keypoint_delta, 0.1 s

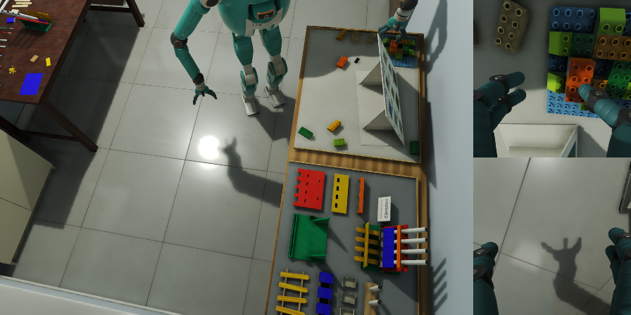R -414 1964 1309, -1 100 0, 95 1 30, 126, tips 0 -75 146, 12 74 147, -12 74 147. L 615 1441 1252, -8 100 1, 98 8 -20, 63, tips 0 40 145, 12 -40 146, -12 -39 146. Base. Camera 2304, -9 91 41, 99 10 0

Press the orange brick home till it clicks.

R500500500i500500500m500500500 L496506502501501499493498501t500500500i500500500m500500500 B500500500
